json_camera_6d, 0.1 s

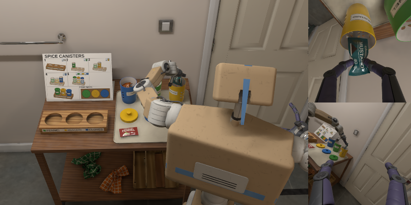R 574 58 1501, -46 -57 68, 79 -61 3, 126, tips 0 -74 146, 0 74 147. L 141 -169 1965, 23 4 97, -94 -24 24, 23, tips 0 18 146, 0 -22 146. Base. Camera 1457, 1 -72 -70
{"right": {"position": [0.574, 0.058, 1.501], "rotation": [-0.398, -0.550, -0.734, 0.792, -0.610, 0.029], "gripper": 0.126, "thumb": [0.000, -0.074, 0.146], "index": [0.000, 0.074, 0.147]}, "left": {"position": [0.141, -0.169, 1.965], "rotation": [-0.246, 0.969, 0.016, -0.941, -0.243, 0.236], "gripper": 0.023, "thumb": [0.000, 0.018, 0.146], "index": [0.000, -0.022, 0.146]}, "base": [0.000, 0.000, 0.000]}

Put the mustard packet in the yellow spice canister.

{"right": {"position": [0.574, 0.058, 1.500], "rotation": [-0.398, -0.550, -0.734, 0.791, -0.611, 0.028], "gripper": 0.126, "thumb": [0.000, -0.074, 0.146], "index": [0.000, 0.074, 0.147]}, "left": {"position": [0.144, -0.149, 1.992], "rotation": [-0.245, 0.969, 0.021, -0.942, -0.243, 0.234], "gripper": 0.008, "thumb": [0.000, 0.015, 0.145], "index": [0.000, -0.018, 0.145]}, "base": [0.000, 0.000, 0.000]}
